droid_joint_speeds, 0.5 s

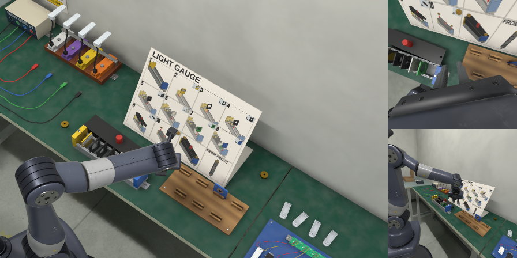R joints 5 10 91 26 67 -70, 472 51 111, 25 38 -89, 84 -55 0, 24. Torso joints 309. Base. Camera -32 -671 1536, 38 45 -81, 84 -54 9

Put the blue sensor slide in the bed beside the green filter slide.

[0.15, 0.45, -0.62, -0.19, 0.49, -0.64, 0.78, 0.000, 0.000, 0.000, 0.000]
